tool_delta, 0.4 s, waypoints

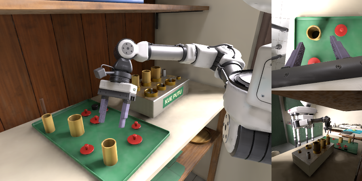R -83 294 450, -21 87 -45, -91 0 42, 62. Base. Camera 420, -1 40 92, 100 3 0

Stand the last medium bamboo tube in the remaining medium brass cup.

R527491535506492489500
